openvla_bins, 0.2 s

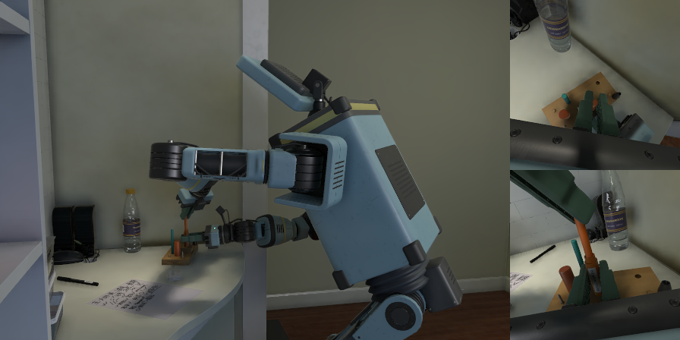R -244 236 1584, -99 10 -4, -5 -13 99, 15. L -240 156 1574, -42 70 58, 76 -8 64, 8. Base. Camera 506, 0 -99 -13

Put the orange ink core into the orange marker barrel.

128 128 128 128 128 128 1 128 146 131 128 128 128 17 128 128 128
